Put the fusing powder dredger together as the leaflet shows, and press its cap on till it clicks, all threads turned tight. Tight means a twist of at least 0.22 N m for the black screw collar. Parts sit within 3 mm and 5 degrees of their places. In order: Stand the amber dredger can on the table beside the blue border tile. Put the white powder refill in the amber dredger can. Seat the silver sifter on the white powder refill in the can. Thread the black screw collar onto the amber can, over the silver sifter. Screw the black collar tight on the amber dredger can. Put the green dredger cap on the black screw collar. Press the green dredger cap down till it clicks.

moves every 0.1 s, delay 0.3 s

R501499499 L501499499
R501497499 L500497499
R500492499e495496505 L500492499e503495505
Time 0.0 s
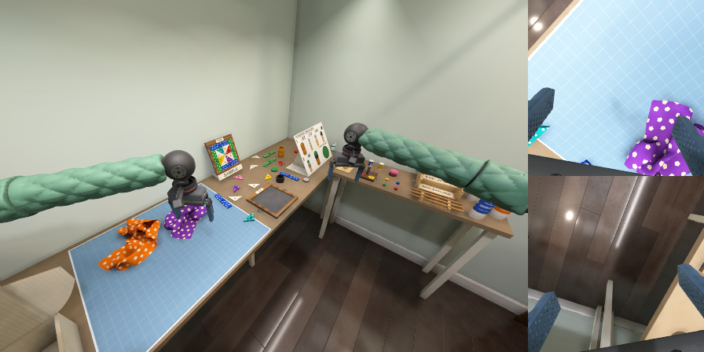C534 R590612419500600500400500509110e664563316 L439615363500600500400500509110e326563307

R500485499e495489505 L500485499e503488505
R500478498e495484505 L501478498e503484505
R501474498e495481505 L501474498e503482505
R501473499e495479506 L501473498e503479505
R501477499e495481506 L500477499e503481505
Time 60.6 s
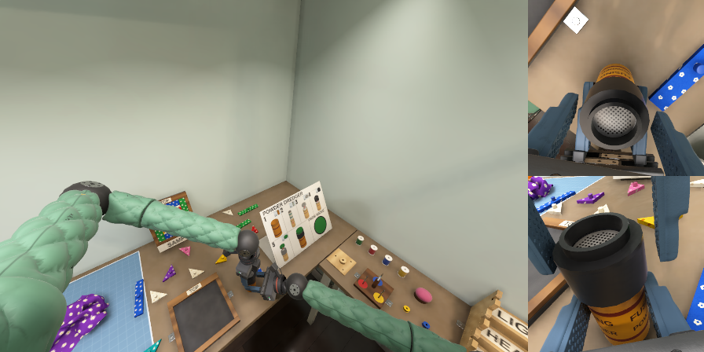C533 R483696350409534525526500597047e638656270 L485685349500600500530500595069e369582349

L500499499500445501500
L500499499500445501500
L500499499500444500500e496521488
L500499498501445500500
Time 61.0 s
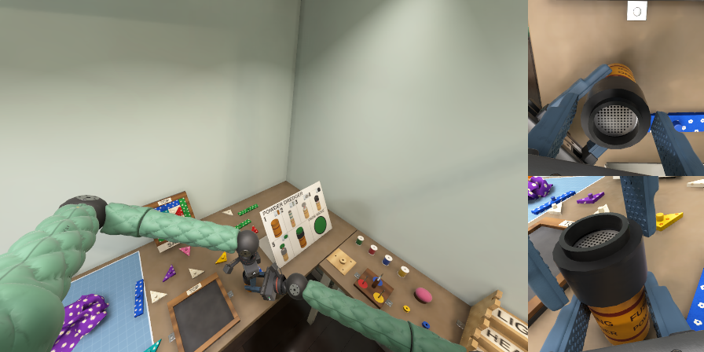C533 R483696350409534525526500597047e639656270 L486685349500600500451500587069e366592344

L501498499501444500500
L501499499500443500500e499522488
L500499499500444500500
L500499499500447500480e500519489
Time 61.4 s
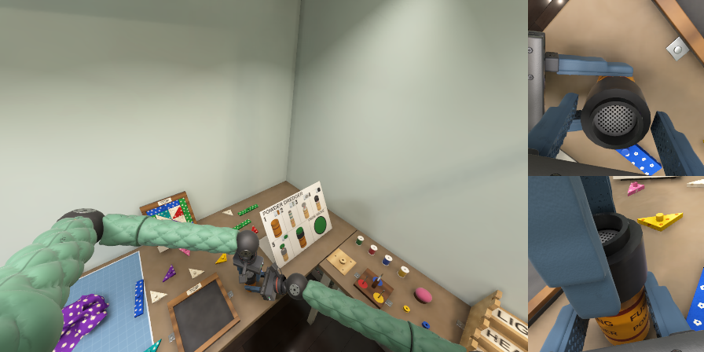C533 R483696350409534525526500597047e639656270 L485685349500600500403500524069e364600338

L500500498500467500500
L501499499501487500500
hold
L501499499500500500500
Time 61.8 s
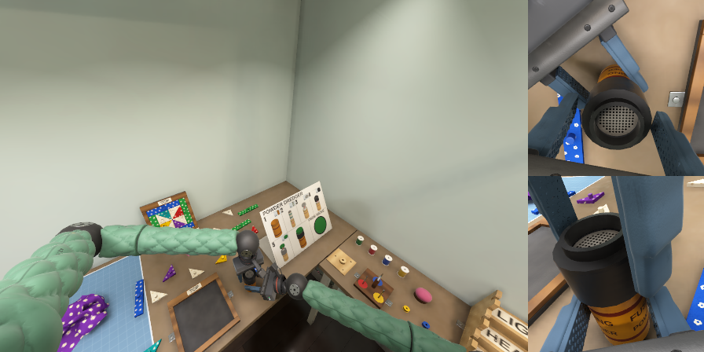C533 R483696350409534525526500597047e639656271 L486685349500600500413500450069e363609333

L500499499
hold
hold
L500499499500504500500
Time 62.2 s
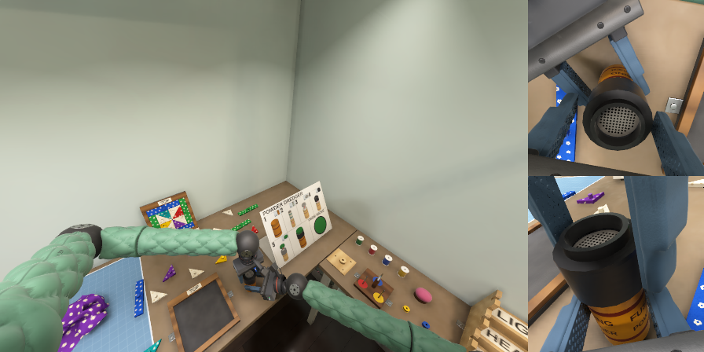C533 R483696350409534525526500597047e639656271 L486685349500600500416500446069e363610332

L501499499500523500500
L501499499500544500500e504483513
L501499499501554500500
L501499499501555500500e505479515
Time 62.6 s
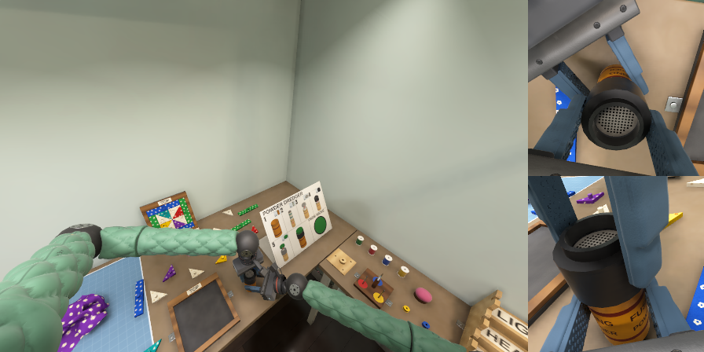C533 R483696350409534525526500596047e639656271 L485685349500600500413500451056e363610332

L501499499500556500500
L501499499500556500500e506478515
L500499499500556500500
L500499499500557500500
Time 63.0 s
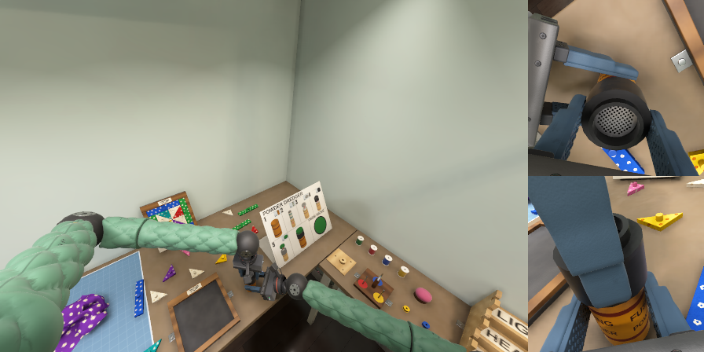C533 R483696350409534525526500596047e639656271 L486685349500600500403500526056e364602337

L500499499500557500500e508478514
L500499499500557500500
L500499499500557500500
L501499499500557500500e511478514
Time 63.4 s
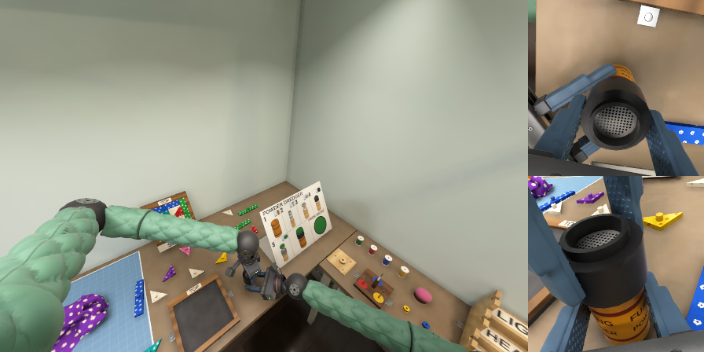C533 R483696350409534525526500596047e638656271 L486685349500600500444500583056e366594343

L501499499500558500500
L500499500500557500500
L500499500501556499500e511477512
L500499499501557500500
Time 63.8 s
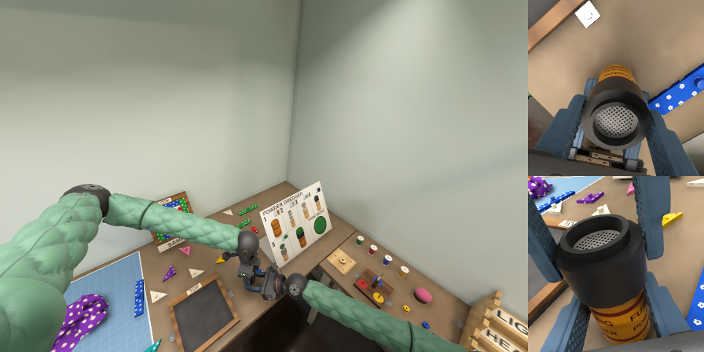C533 R483696350409534525526500596047e638656271 L486685349500600500533500594056e369584348

L501498499501556500500
L501498500500556500500
L500498500500554500500e517476512
L500498499501551500500
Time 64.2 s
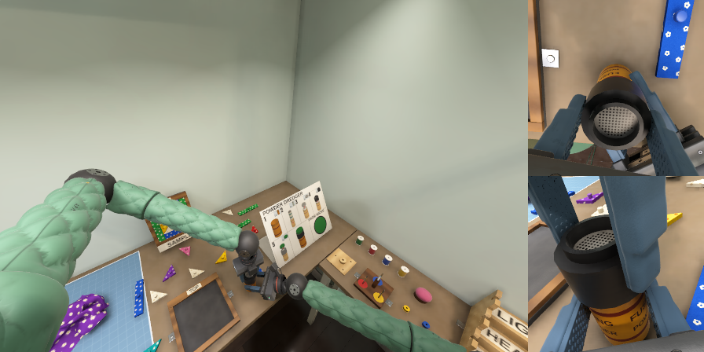C533 R483696350409534525526500596047e638656271 L486685349500600500592500540056e373574353

L500498499501542500500e509488506
L500499498500534500500e501503500
L500499499500531500500
L500499499500529500500
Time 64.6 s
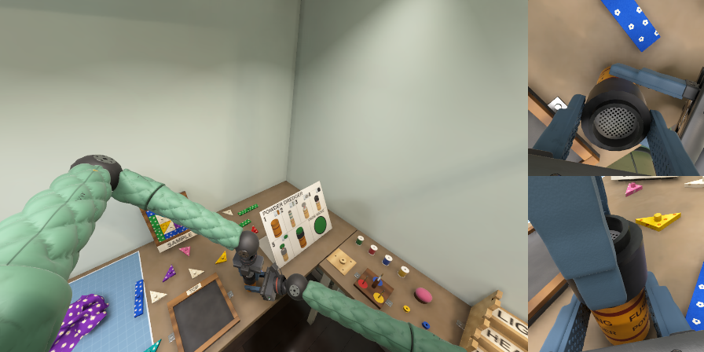C533 R483696350410534526528500596047e638657269 L485685349500600501595500468057e379565357

L500499499500529500500e505496503
L500499499500529500500e498507498
L500499499500530500500e499505499
L500499499500527500500
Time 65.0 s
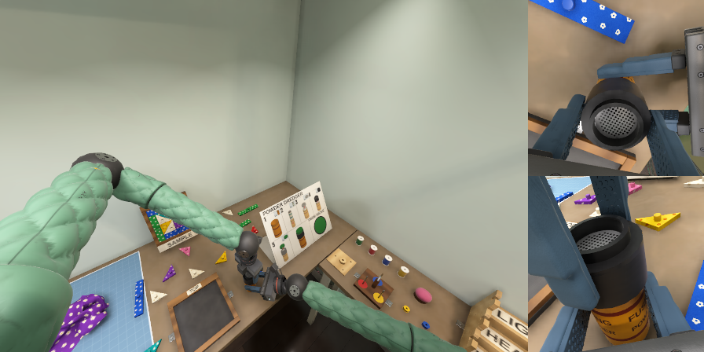C533 R483696350410534526528500596047e638657270 L486686349500600500576500435057e380563358

L500499499500517500504
hold
hold
hold
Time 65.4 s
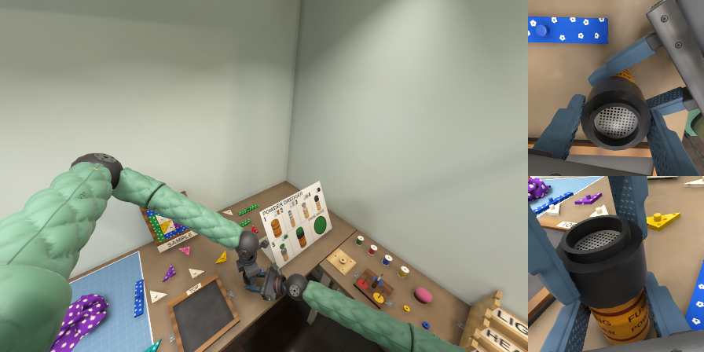C533 R483696350410534526528500596047e638657270 L486685349500600500542500409057e379564358

hold
hold
R499498498500499500523 L500499499500501500514
hold
hold
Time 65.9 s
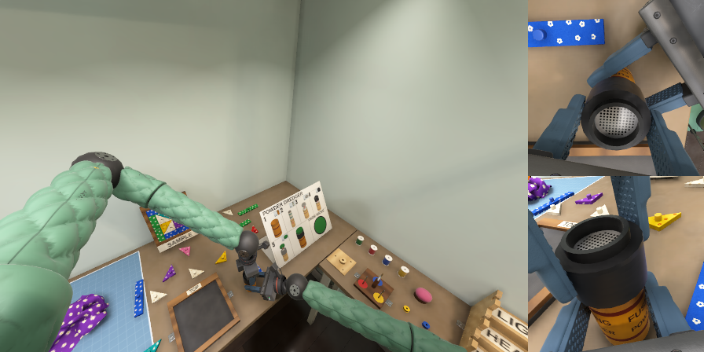C533 R483696350409534526527500596047e638656270 L485685349500600500539500408056e380563358

hold
hold
hold
R505493497 L500490499500499500503
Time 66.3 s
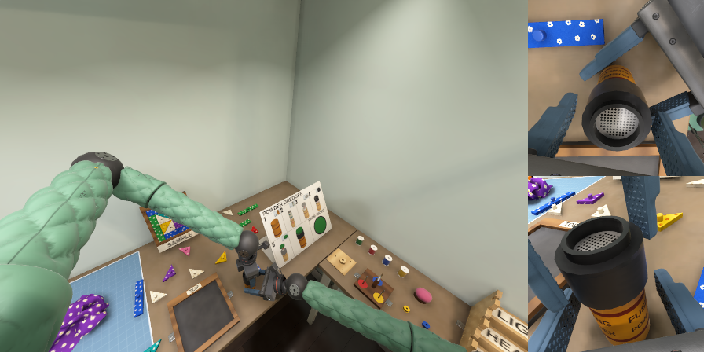C533 R483696350409534525526500596070e638656270 L485685349500600500538500408070e380563358

R511487496500500500504 L500478499500498500507
R520478493 L500464499501497500500
R527472491500500500507 L500455502500495500503
R532467490e531475495 L496455514500492500500
R533466489 L491465529500490500500
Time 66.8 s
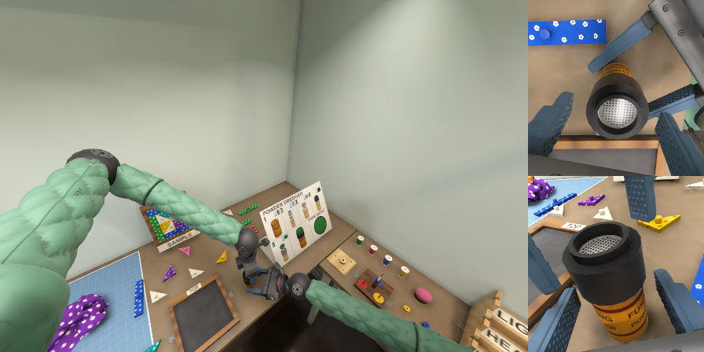C533 R485693349409534525526500596070e641655269 L485681349500600500540500408077e379560357

R532466490 L487483543500488500500
R527471491500500500503 L485500549500488500500
R520478494 L484508552500489500500e499503499
R513485495 L483510553500489500500
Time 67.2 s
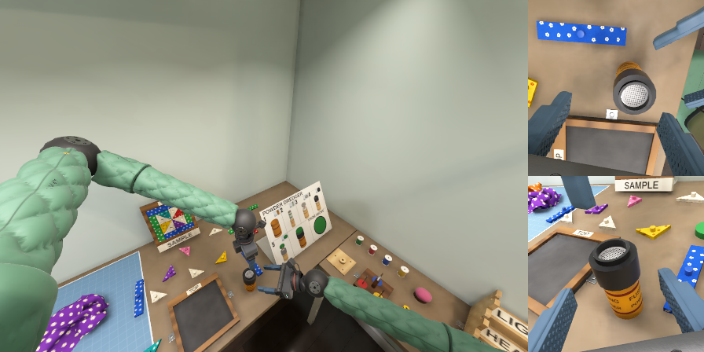C533 R498681346409534525526500596077e653645266 L483665356500600500549500413080e372550355

R506491497 L483513552500488500500
L484516549501488500500
L485524546501488500500e510516506
L487529542501488500500
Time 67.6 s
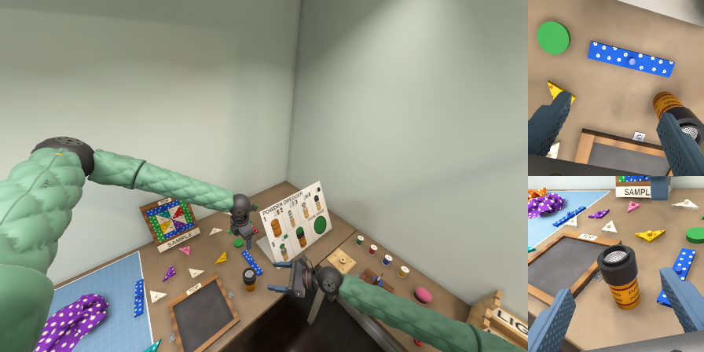C533 R508671343409534525527500596080e662637262 L476667380500600500565499424080e369550353

L489535535500489501500
L491537529501490501500
L494529519501492500500
L496520512501495500500
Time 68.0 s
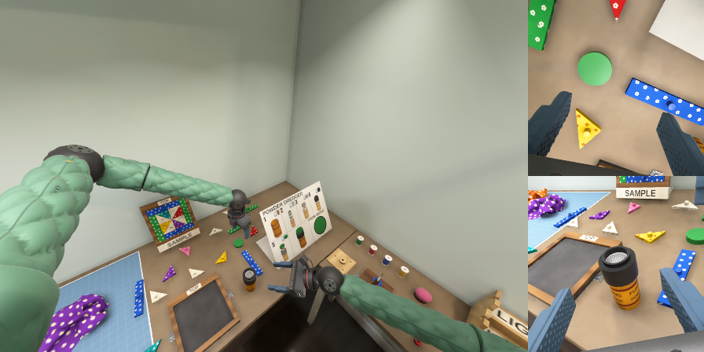C533 R508671343409534525526500596080e663637261 L470678399500600500577499437080e371556354

L499508505501498500500
L500503500
hold
hold
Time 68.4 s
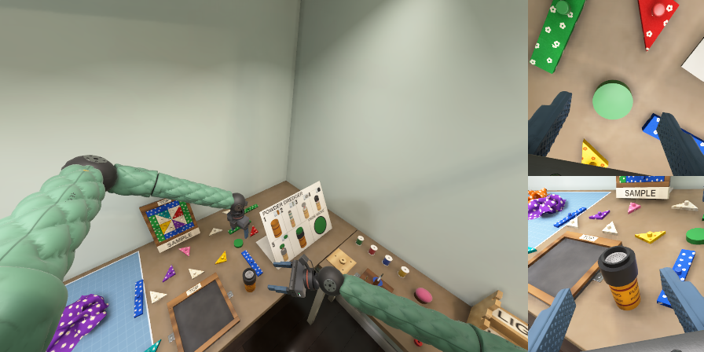C534 R508671343409534525526500596080e663637261 L468690407500600500583500444080e375564355

R499499499
hold
L499498499
R499499499
L499498499
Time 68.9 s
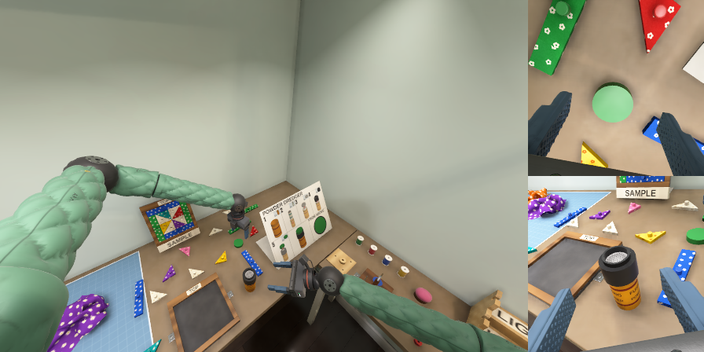C533 R508671343409534525526500596080e663637261 L468690407500600500583500445080e376565355

Le506502503
R499499499
hold
L498503497500500500495
L497510495
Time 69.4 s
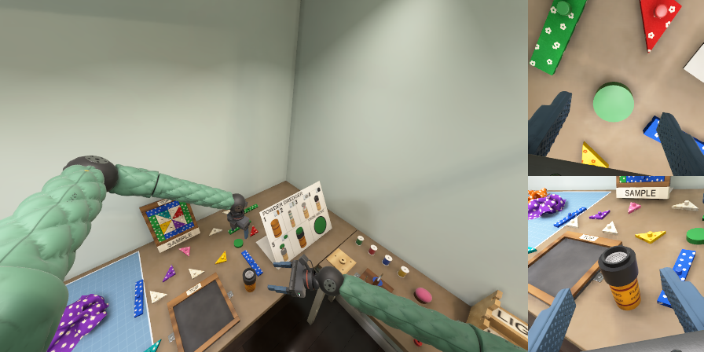C533 R508671343409534525526500596080e663637261 L468690407500600500583500445080e376565356

L495520491500500500484
L494529489e506518501
L494530490e507519501
L496524494e507517501
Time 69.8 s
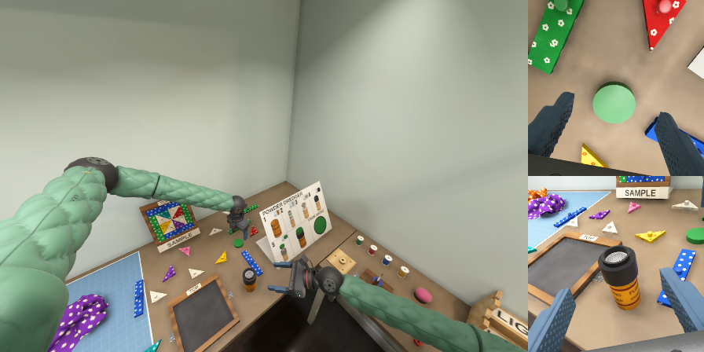C533 R507672343409534525526500596080e662637261 L467692407500600500583500445076e375566355

L498515498e508513502
hold
L500499499500500500497
hold
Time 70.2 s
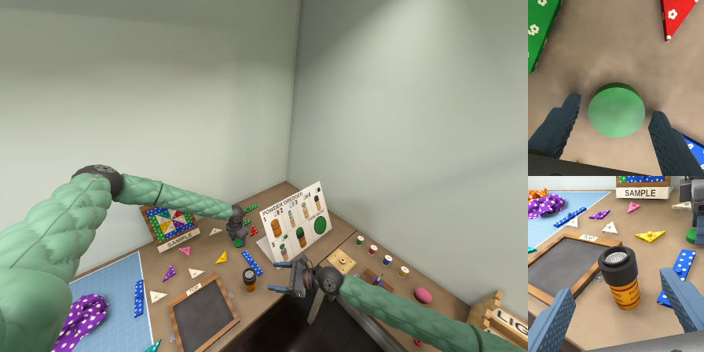C533 R508672343409534525526500596080e663637261 L465705403500600500583500445064e377572355

hold
L500498499500500500477
hold
hold
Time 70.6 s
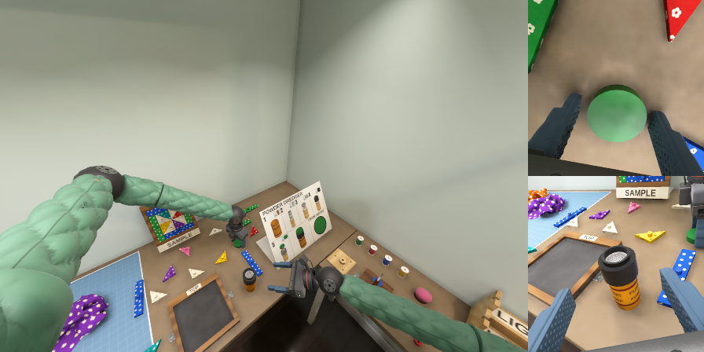C533 R507672343409534525526500596080e662637261 L465706403500600500583500445061e377573355

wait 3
L500490497
L501479495
L502465492
L504456488e491477498
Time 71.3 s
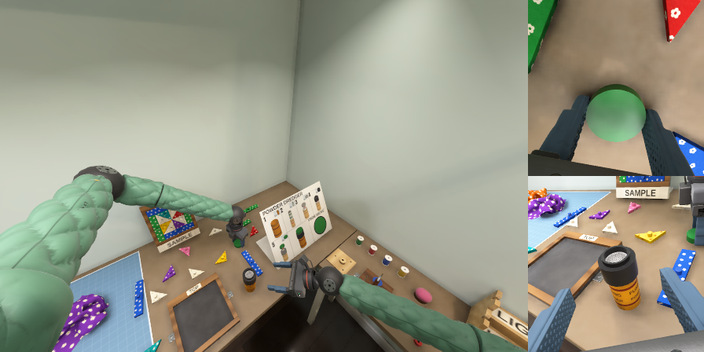C533 R507672343409534525526500596080e662637261 L465706403500600500583500445050e377573355

L507452480e492476498
L510455471500500500500e492479497
L513463462e495484498
L516471455e499487500
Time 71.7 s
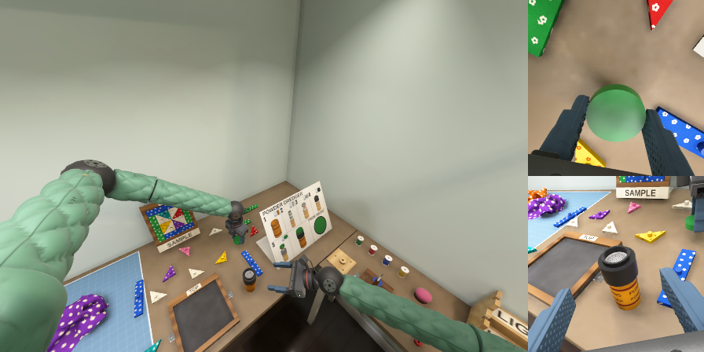C533 R508671343409534525526500596080e663637261 L466693400500600500583500445050e373565354

L517479452
L518482450
L518485448
L518488449e510500506
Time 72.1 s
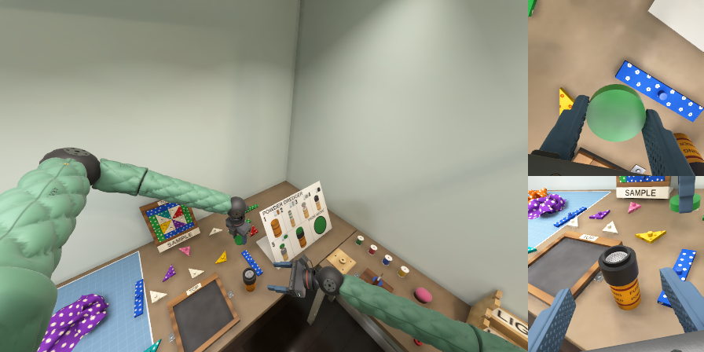C533 R508671343409534525526500596080e663637261 L472677386500600501583500445050e369557352

L518492450
L516497455
L513500464
L508501476
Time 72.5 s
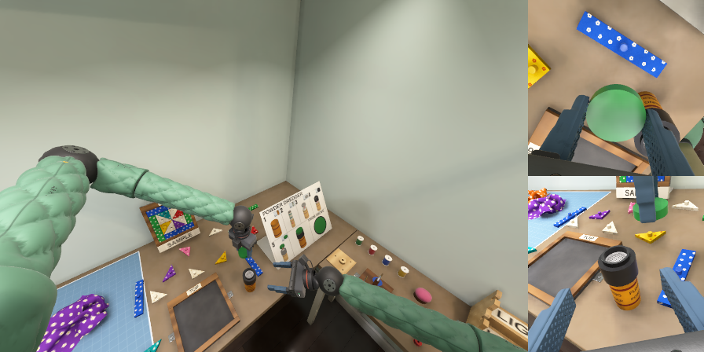C533 R507672343409534525526500596080e662637261 L479672368500600501583500445050e370555353

L504501487
hold
hold
hold
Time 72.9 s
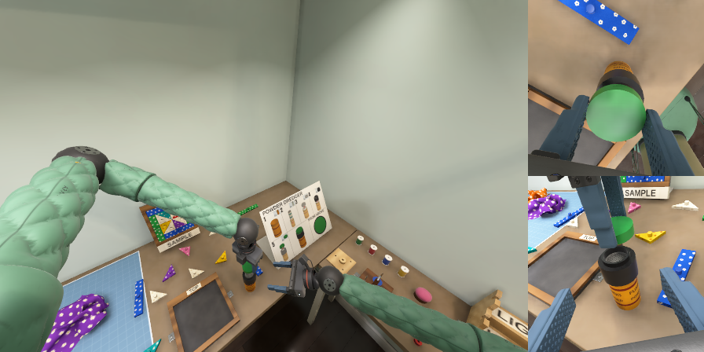C533 R507671343409534525526500596080e662637262 L485671351500600500583500445050e374558356

L498505499
L498511499
L498515499
L498514499
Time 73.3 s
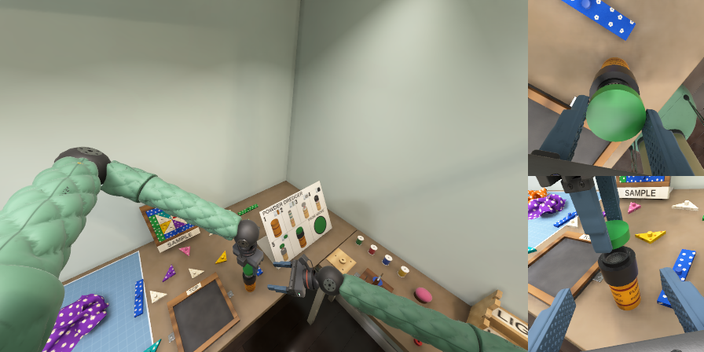C533 R507671343409534525526500596080e662637262 L486671349500600500583500445050e374558356

L499511499
L499508499
L500507499
L500508499
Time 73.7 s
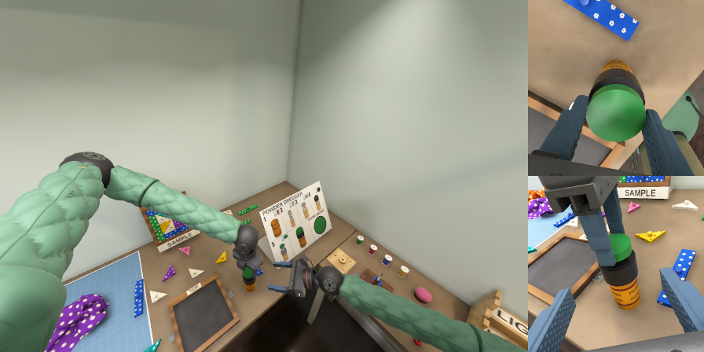C533 R507671343409534525526500596080e662637262 L485678349500600500583500445050e375562356

L499508499
L499511499
hold
L499508499
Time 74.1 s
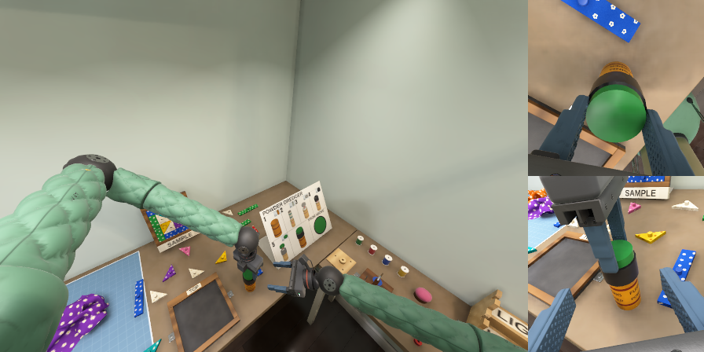C533 R507671343409534525526500596080e662637262 L485680350500600500583500445051e376564356

Le505504502
hold
hold
L499505499
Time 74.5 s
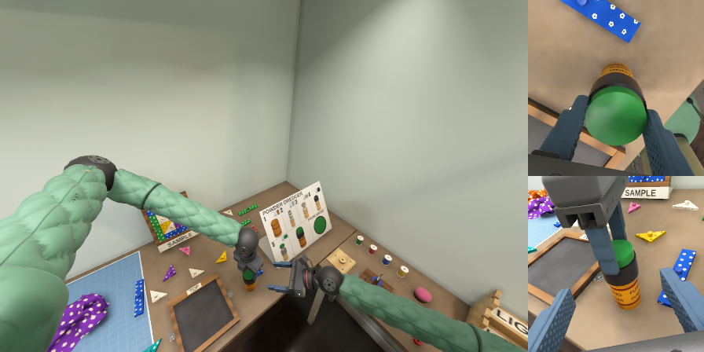C533 R507671344409534525526500596080e662637262 L485681350500600500583500444050e376565357

R499498499 L499501499
L499498498
L499496498
hold
L499496498
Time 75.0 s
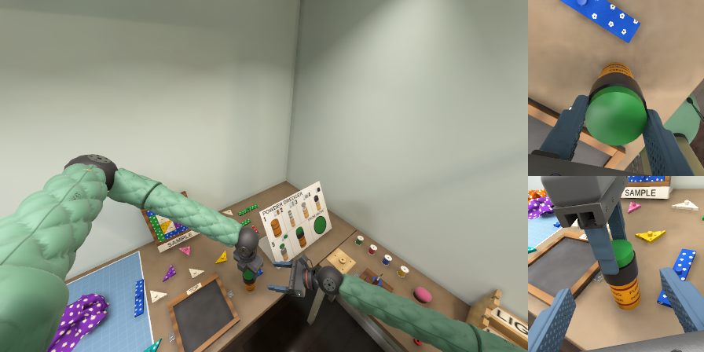C533 R507671344409534525526500596080e662637262 L485681350500600500583500445050e376564357

hold
hold
L499501499
L499503499500500500516
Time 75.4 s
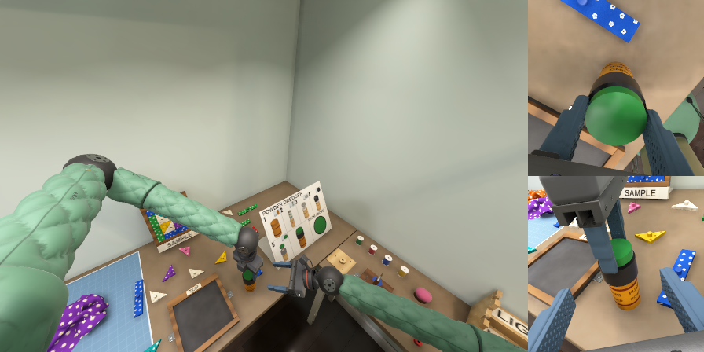C533 R507671343409534525526500596080e662637261 L485680349500600500583500445050e376564356

hold
hold
hold
L500498499
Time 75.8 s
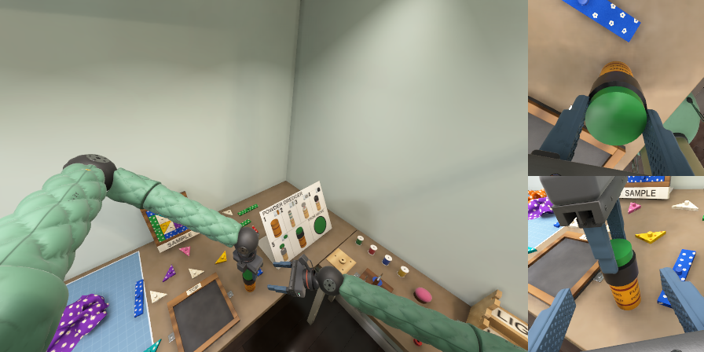C533 R507671343409534525526500596080e662637262 L485681349500600500583500445050e376564356

L500493499
L499488499
L499486499
L499487500
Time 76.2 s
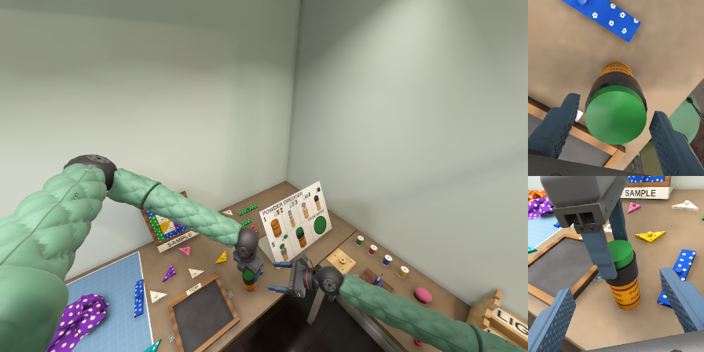C533 R507671343409534525526500596080e662637262 L485681349500600500583500445066e376564356

L500492500
hold
hold
L499499499500500500460
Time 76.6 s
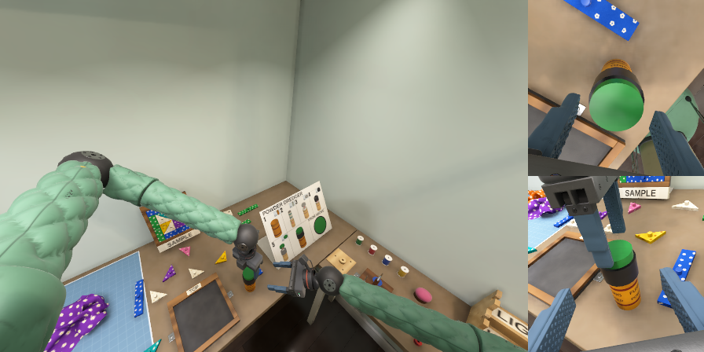C533 R507671343409534525526500596080e662637262 L485676349500600500583500445066e375561356

L499499499500500500460
L499499499500500500460
L500499499500500500460
hold
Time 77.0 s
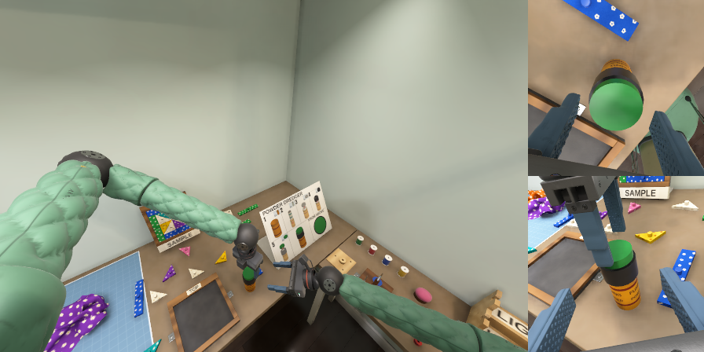C533 R507671343409534525526500596080e662637261 L485676349500600500583500445063e375561356

hold
hold
L499503499
L499507499
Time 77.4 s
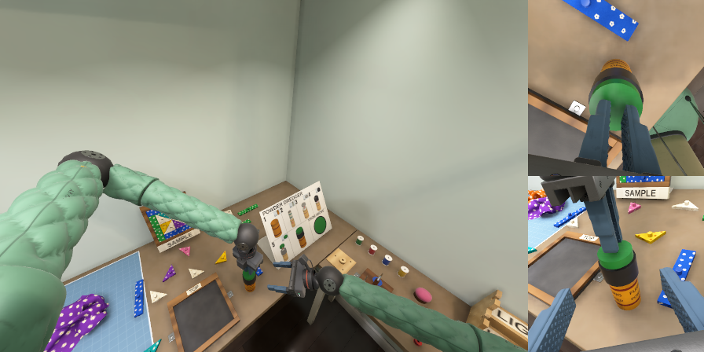C533 R507671343409534525526500596080e662637262 L485676349500600500583500445012e375561356

L499509499
L499509499
L499510499
L499513499
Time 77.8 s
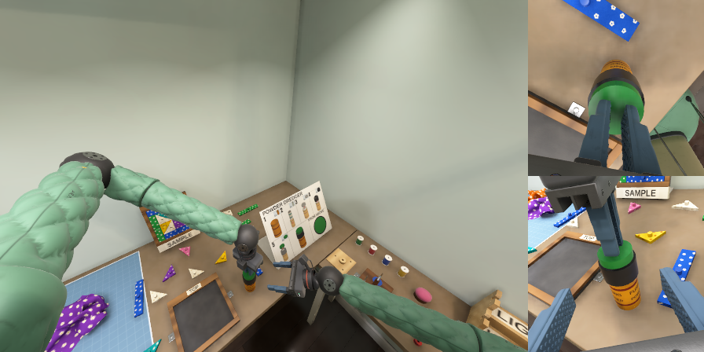C533 R507671343409534525526500596080e662637262 L485677349500600500583500445012e375562356

L499514499
L499513499
L499508499
L499501499
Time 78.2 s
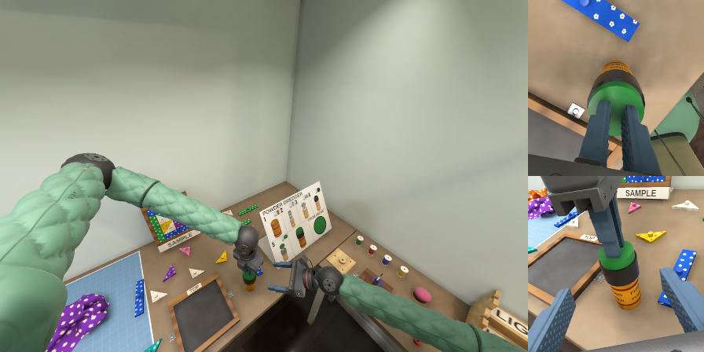C533 R507672344409534525526500596080e662637263 L485678350500600500583500445012e375563357

L499496499e501496501
L499491499500500500540
L499490498501500500540
L499494497501500500540
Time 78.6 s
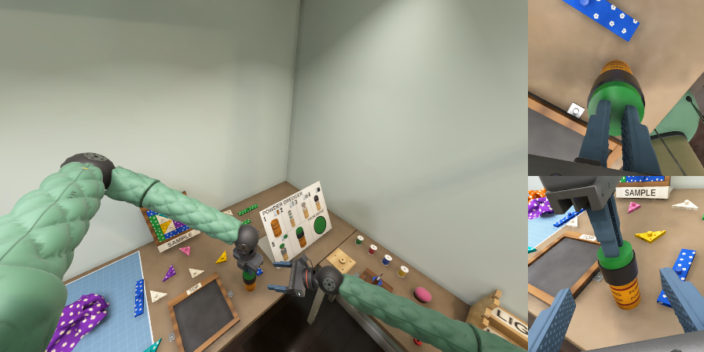C533 R507672344409534525526500596080e662637262 L485678350500600500583500445012e375562356

L499498497500500500540
L500499499500500500528
hold
hold
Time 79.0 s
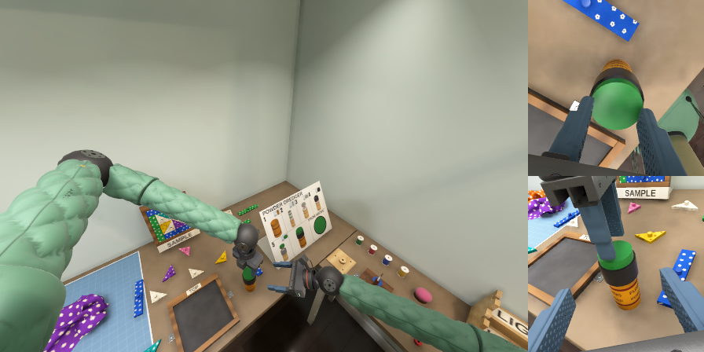C533 R507671343409534525526500596080e662637261 L485675349500600500583501445051e375560356

hold
hold
L499499498
hold
